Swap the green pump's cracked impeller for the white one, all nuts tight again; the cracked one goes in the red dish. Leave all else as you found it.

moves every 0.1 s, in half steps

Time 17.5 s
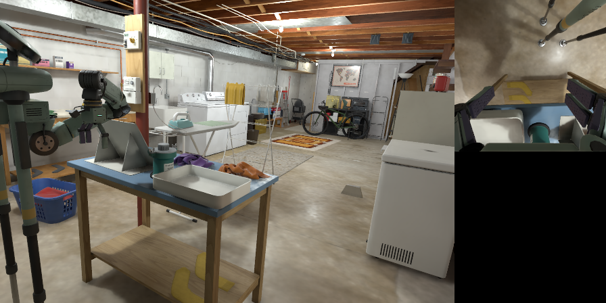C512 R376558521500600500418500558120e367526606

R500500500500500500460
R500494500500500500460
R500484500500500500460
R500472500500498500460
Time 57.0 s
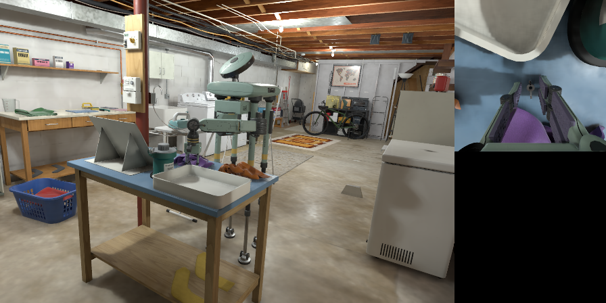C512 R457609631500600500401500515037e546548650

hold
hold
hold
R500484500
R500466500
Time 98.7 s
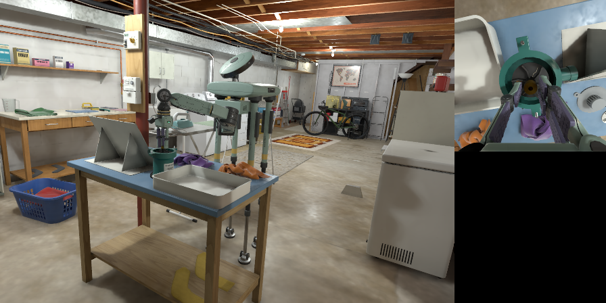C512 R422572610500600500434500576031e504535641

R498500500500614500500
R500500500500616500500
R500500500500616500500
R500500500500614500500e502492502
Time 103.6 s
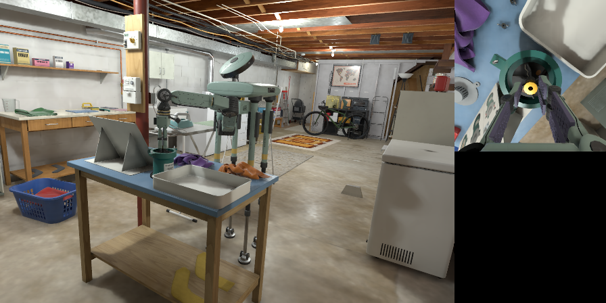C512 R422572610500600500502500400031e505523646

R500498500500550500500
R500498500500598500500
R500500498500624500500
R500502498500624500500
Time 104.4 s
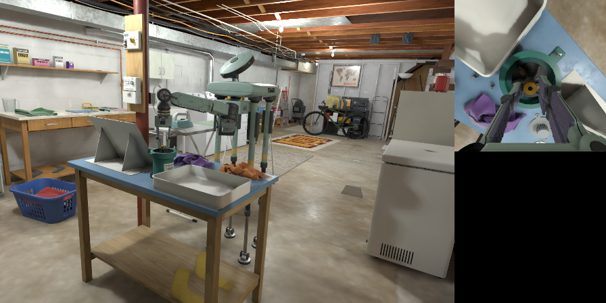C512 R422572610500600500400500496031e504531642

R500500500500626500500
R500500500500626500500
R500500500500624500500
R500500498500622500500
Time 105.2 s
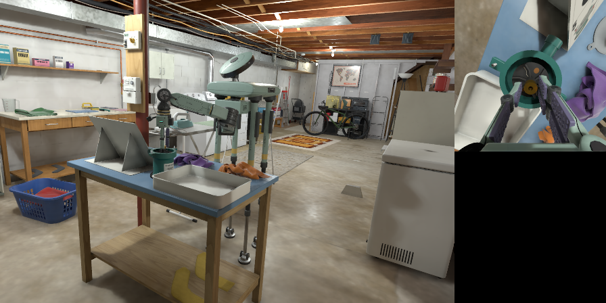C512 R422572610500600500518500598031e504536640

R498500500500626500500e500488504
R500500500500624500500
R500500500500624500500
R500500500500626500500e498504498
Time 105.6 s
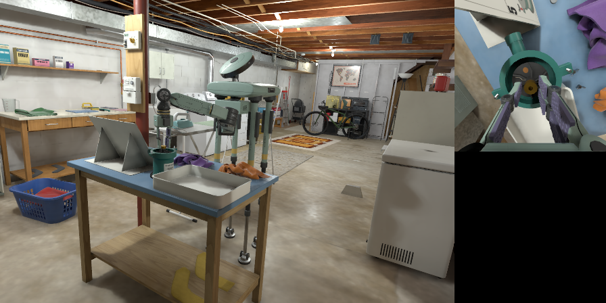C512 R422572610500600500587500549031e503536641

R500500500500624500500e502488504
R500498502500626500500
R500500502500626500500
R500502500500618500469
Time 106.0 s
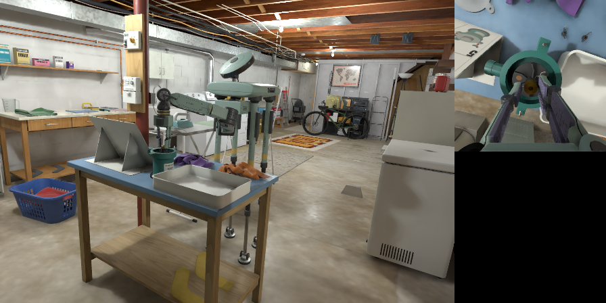C512 R422572610500600500593500463031e503536641

R500502500500576500500
hold
hold
R500498500500500500500
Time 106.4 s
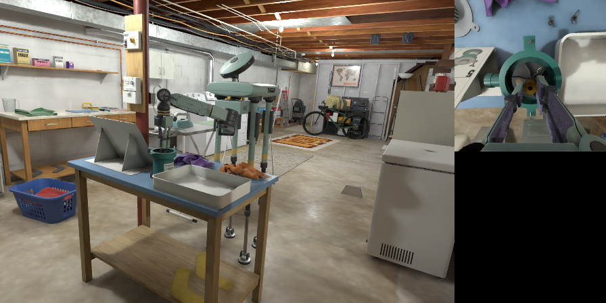C512 R422572610500600500582500443023e503537640

hold
hold
hold
R500498500500492500500
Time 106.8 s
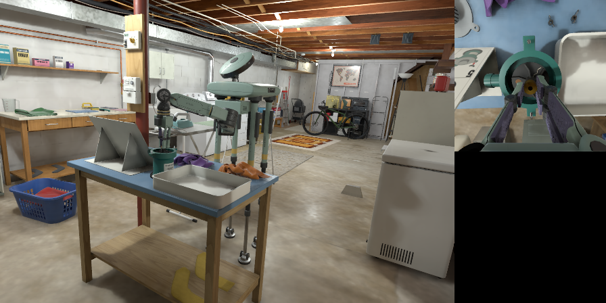C512 R422572610500600500582500443022e503537640

R500498500500452500500
R500498500500408500500
R500498500500384500500
R500498500500380500500
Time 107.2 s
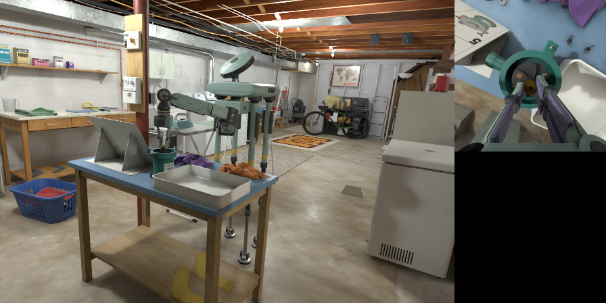C512 R422572610500600500600500503022e504535641

R500498500500380500500
R500498500500380500500
R500498500500380500500
R498498500500378500500
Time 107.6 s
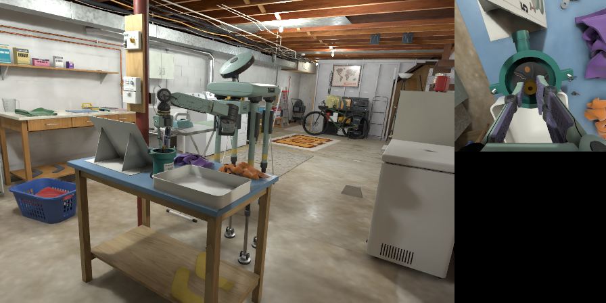C512 R422572610500600500571500570022e504532642

R498498500500378500500
R498498500500380500500
R500498500500380500500
R500498500500380500500
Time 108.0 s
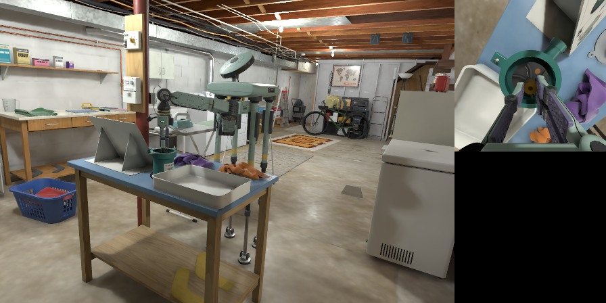C512 R423572610500600500493500600022e505527644

R500498500500378500500e500488504
R500498500500378500500
R500498500500380500500e500498500
R500498500500382500500e500504498
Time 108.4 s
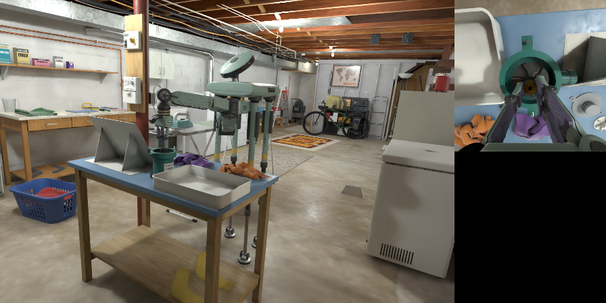C512 R422572610500600500414500551022e505525645

R500498500500380500500
R500498500500378500500e500502500
R500498500500378500500
R500498500500380500500e500500500
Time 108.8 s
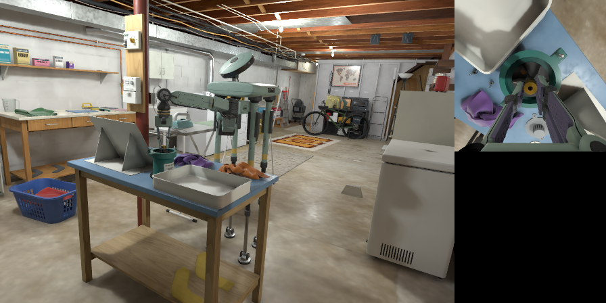C512 R422572610500600500405500468022e504525645

R500498500500378500500e500506498
R500498500500380500500
R500498500500378500500
R500498500500386500500
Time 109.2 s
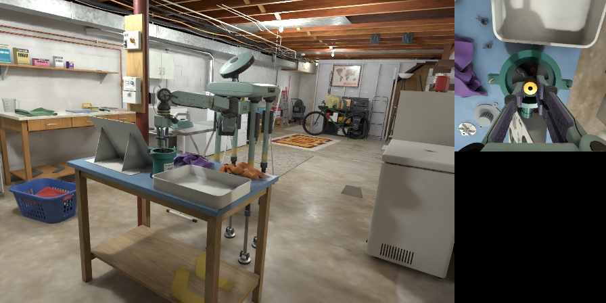C512 R422572610500600500462500407022e504524645

R500498500500408500500
R500498500500438500510
R500498500500466500509
R500500500500486500500
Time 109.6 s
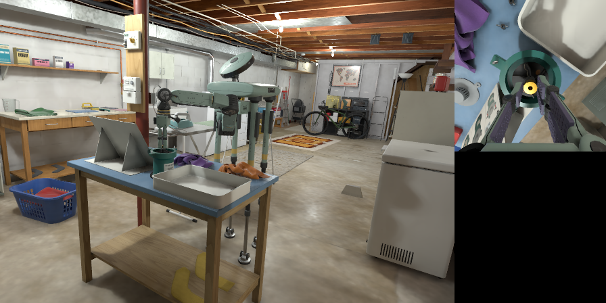C512 R422571610500600500501500400030e504520647

hold
hold
hold
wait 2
R500500500500546500500
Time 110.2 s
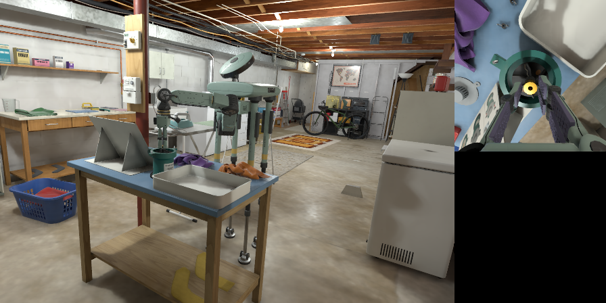C512 R422572610500600500501500400031e504520647

R500500500500594500500
R500500500500618500500
R502500500500618500500e501528486
R500500500498616500500
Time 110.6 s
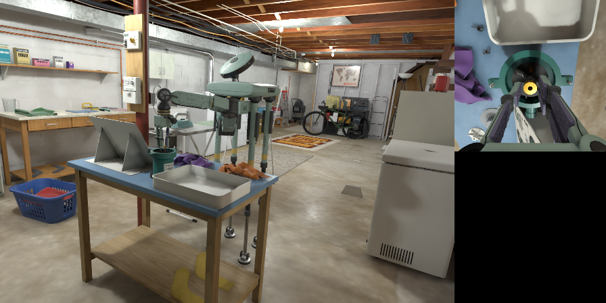C512 R422571610500600500433500425031e505525645

R500500500500618500500
R500500500500618500500
R500500498500618500500
R500500500500620500500
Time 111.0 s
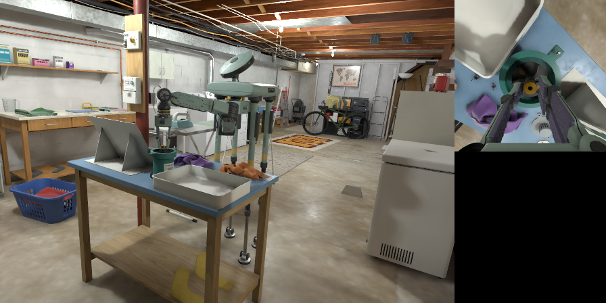C512 R422571610500600500400500500031e504530643

R500500500500620500500
R500500500498620500500
R500500498498618500500
R500500500500620500500
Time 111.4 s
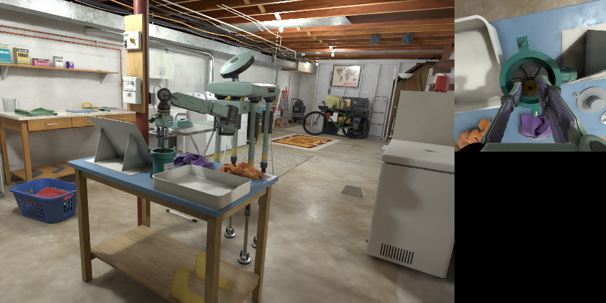C512 R422571610500600500434500576031e504534641

R500502500500618500500
R500500500500618500500e498500500
R500500500500618500500
R500500500500618500500
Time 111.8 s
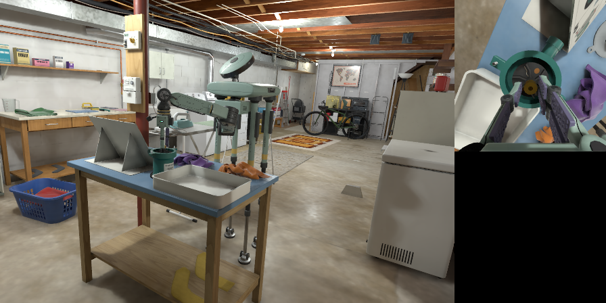C512 R422571610500600500502500600031e504535641

R498500500500620500500
R498500500500618500500e500486504
R500500500500620500500
R500498500500618500500
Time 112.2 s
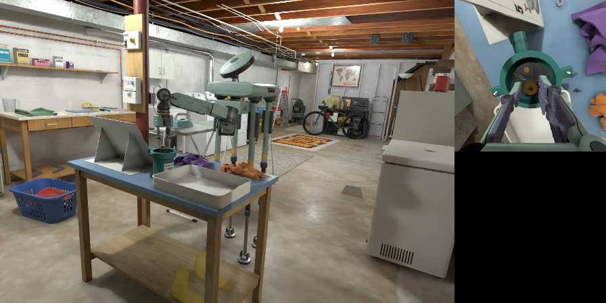C512 R422571610500600500583500556031e503535641

R500500500500620500500
R500502500500618500500e502492502
R500500502500612500469
R500498502500572500500
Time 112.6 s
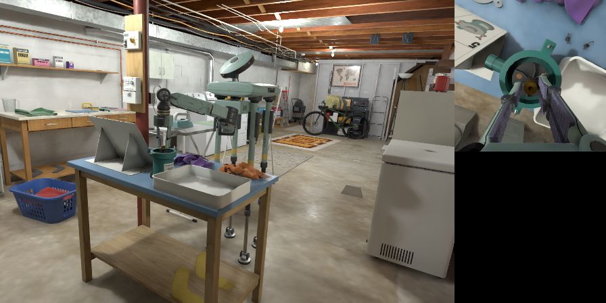C512 R422572610500600500599500486031e503535641

hold
hold
R500502500498500500500
hold
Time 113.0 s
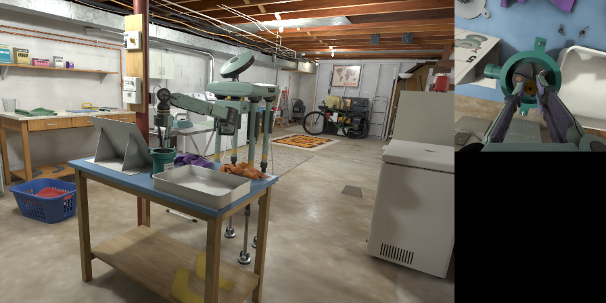C512 R422571610500600500593500464022e503535641

R500502500500500500500
hold
R500502500500492500500
R500500498500454500500
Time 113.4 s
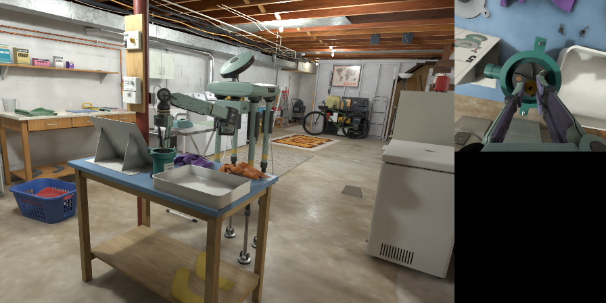C512 R422571610500600500594500466022e503535641

R500500498500412500500
R500500498500388500500
R500500498500386500500
R500500500500384500500
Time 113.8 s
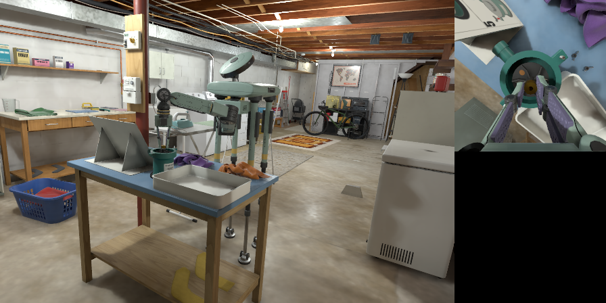C512 R422571610500600500594500534022e504532642

R500500500500386500500e503474510
R500500500500386500500
R500500500500386500500
R500500500500384500500
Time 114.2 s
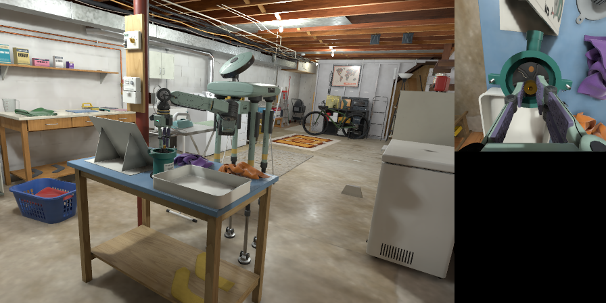C512 R422571610500600500538500592022e504527644

R500500500500386500500
R500500500500386500500e502496502
R500502500500386500500
R500502500500386500500e502498502
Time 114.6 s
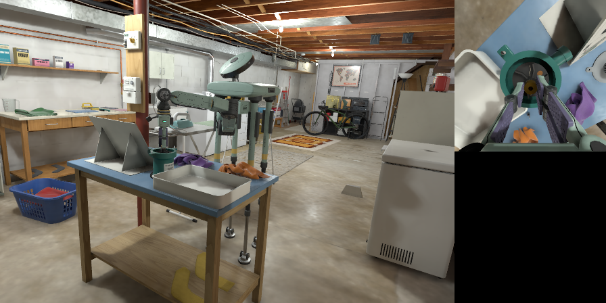C512 R422571609500600500460500592022e504525645

R500502500500384500500e502506498
R500500500500384500500
R500500502500386500500e502494502
R500502502500386500500e502504498
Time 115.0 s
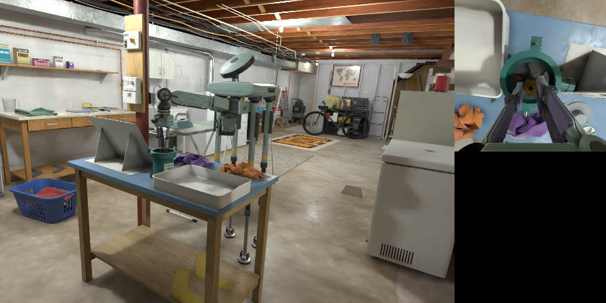C512 R423571610500600500409500542022e504525645

R500502502500384500500
R500502502500386500500e500500500
R498502500500384500500e500504498
R498502500500382500500
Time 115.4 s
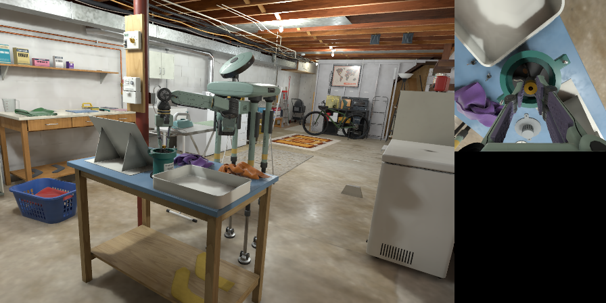C512 R423571610500600500412500453022e505525645

R498502500500384500500e498504498
R498502500500386500500
R498502500500388500500e500496502
R500502500500410500500
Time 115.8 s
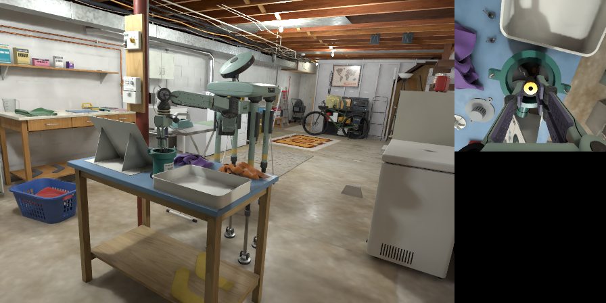C512 R422571610500600500474500403022e504524645

R500500500500440500500
R500498500500468500500
R498494500
R500494500500498500500
